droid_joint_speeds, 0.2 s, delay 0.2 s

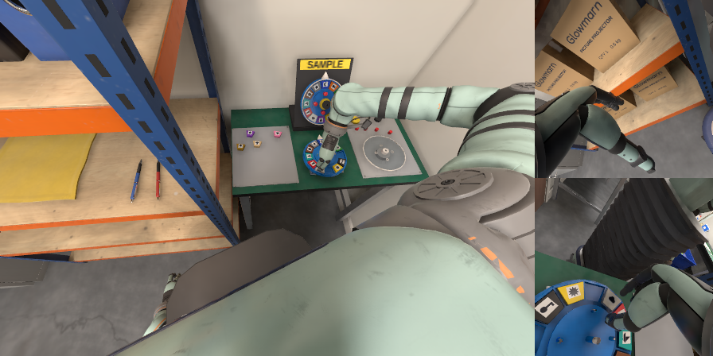R joints 34 82 -55 106 133 -85 -83, 317 -353 361, 7 -8 -99, -64 76 -11, 20, tips 12 17 104, 12 63 105, 5 36 62. L joints -29 16 -20 89 -19 -20 45, 177 243 81, 0 0 -100, -100 0 0, 81, tips 13 10 103, 18 -89 104, 3 -90 105. Torso joints 270. Base. Camera 101 -30 903, 39 -22 -89, -42 -91 4

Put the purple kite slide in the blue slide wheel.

[-0.07, -0.06, 0.13, -0.07, -0.10, 0.77, 0.63, 0.75, 0.000, 0.000, 0.000, 0.000, 0.000, 0.000, 0.000, 0.000, 0.000, 0.00, 0.00, 0.00, 0.00, 0.00, 0.00, 0.00, 0.00, 0.000, 0.000, 0.000, 0.000, 0.000, 0.000, 0.000, 0.000, 0.000, 0.000, 0.000, 0.000, 0.00]
